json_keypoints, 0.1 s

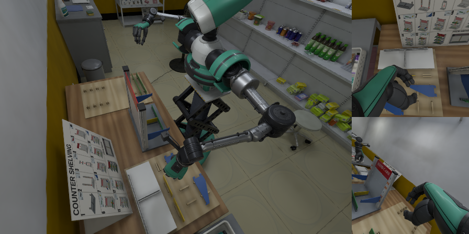R 301 -355 1094, 34 40 -85, 75 43 50, 22, tips 15 28 124, 24 66 125, 6 65 125, -10 41 66, -21 39 60. L 424 408 925, -35 -49 -80, -76 -35 55, 24, tips 15 -28 123, 24 -67 125, 6 -67 125, -10 -40 65, -22 -39 59. Base. Camera 606 669 1582, -36 -56 -75, -89 45 9
{"right": {"points": [260.3, -403.4, 1195.7, 284.9, -364.1, 1083.0, 316.6, -346.0, 1104.1], "thumb": [14.9, 28.4, 124.5], "index": [24.1, 65.7, 125.4], "middle": [6.2, 65.5, 125.3], "ring": [-9.8, 40.5, 66.1], "little": [-21.1, 38.9, 59.8]}, "left": {"points": [465.9, 467.2, 1021.2, 407.3, 400.7, 937.3, 440.5, 415.8, 913.5], "thumb": [15.2, -28.3, 123.4], "index": [23.8, -66.7, 124.7], "middle": [5.8, -67.0, 124.6], "ring": [-10.0, -40.2, 65.1], "little": [-21.6, -39.2, 58.9]}, "base": [0.0, 0.0, 0.000]}

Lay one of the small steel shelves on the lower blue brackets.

{"right": {"points": [260.3, -403.5, 1195.7, 284.8, -364.2, 1083.0, 316.5, -346.1, 1104.1], "thumb": [15.0, 28.6, 124.5], "ring": [-9.8, 40.6, 66.2], "little": [-20.9, 38.8, 59.8]}, "left": {"points": [491.1, 473.1, 999.6, 435.1, 406.2, 913.9, 464.0, 433.1, 887.2], "thumb": [15.3, -25.2, 124.5], "index": [23.7, -68.0, 125.8], "middle": [6.8, -68.8, 125.8], "ring": [-10.0, -40.3, 65.3], "little": [-21.3, -39.5, 59.5]}}
